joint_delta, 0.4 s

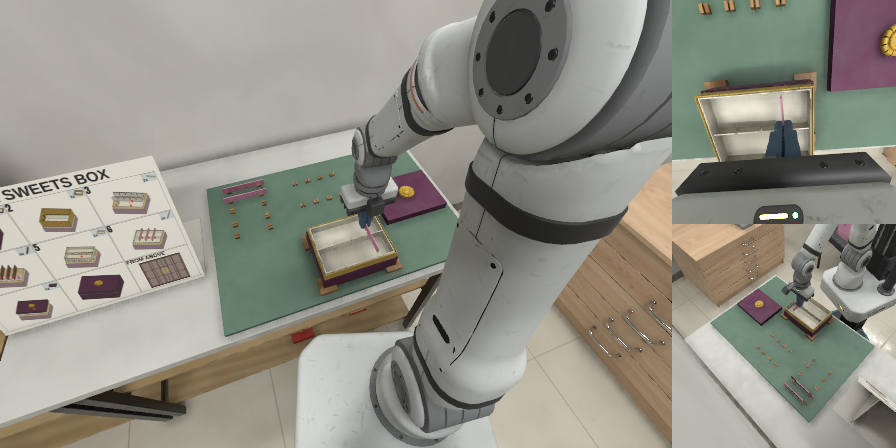R joints -11 7 134 0 39 -8, 403 65 107, 0 0 -100, 31 -95 0, 1. Torso joints 449. Camera -3 147 651, 59 -2 -80, -3 -100 0

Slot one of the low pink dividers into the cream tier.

R502524506502475500499
